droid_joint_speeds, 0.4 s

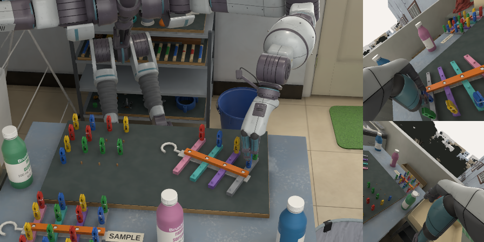R joints 153 82 -67 111 -87 103 -151, 550 -479 363, 0 0 -100, 100 0 0, 119, tips 21 -14 152, 30 130 154, 6 130 155. L joints 140 50 -99 89 95 -52 7, 887 216 88, 4 -3 -100, -83 55 -5, 0, tips 21 -45 152, 24 -73 154, 9 -55 78. Torso joints 282. Camera 2087 -288 1240, -76 19 -63, 25 97 -1

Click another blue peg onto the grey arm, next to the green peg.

[0.00, 0.00, 0.00, 0.00, 0.00, 0.00, 0.00, 0.00, 0.000, 0.000, 0.000, 0.000, 0.000, 0.000, 0.000, 0.000, 0.000, 0.02, 0.00, 0.02, -0.01, 0.01, -0.03, -0.01, 0.98, 0.002, 0.011, 0.001, 0.000, -0.011, 0.001, 0.000, 0.000, 0.000, 0.000]
